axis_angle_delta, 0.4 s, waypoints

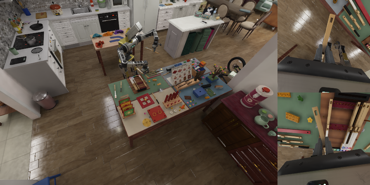R 475 -188 172, 0 0 -100, -18 -98 0, 11. L 351 270 283, 0 0 -100, 0 -100 0, 11. Base. Camera 1132 -1284 1407, -34 50 -80, 80 59 3

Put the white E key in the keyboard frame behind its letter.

right position: 0.0 0.0 0.0; rotation: -0.85 0.52 0.04 0.1; gripper: 0.0
left position: 0.0 0.0 0.0; rotation: -0.49 -0.87 0.00 0.1; gripper: 0.0
base: 0.0 0.0 -9.6
